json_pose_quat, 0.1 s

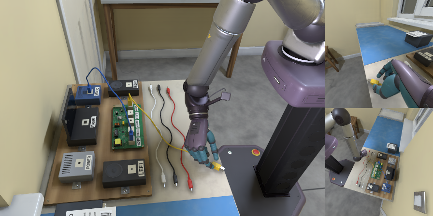R 351 246 28, -50 33 -80, 55 83 0, 11, tips 15 28 124, 15 65 125, 6 43 74, -10 40 66, -22 39 59. Base. Camera 545 690 656, -5 -74 -68, -100 4 3
{"arm": {"position": [0.351, 0.246, 0.028], "rotation": [0.302, -0.275, -0.908, -0.091], "gripper": 0.011, "thumb": [0.015, 0.028, 0.124], "index": [0.015, 0.065, 0.125], "middle": [0.006, 0.043, 0.074], "ring": [-0.010, 0.040, 0.066], "little": [-0.022, 0.039, 0.059]}, "base": [0.000, 0.000, 0.000]}

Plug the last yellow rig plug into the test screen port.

{"arm": {"position": [0.345, 0.249, 0.016], "rotation": [0.302, -0.273, -0.909, -0.091], "gripper": 0.012, "index": [0.015, 0.066, 0.125], "ring": [-0.010, 0.041, 0.066], "little": [-0.021, 0.039, 0.059]}}
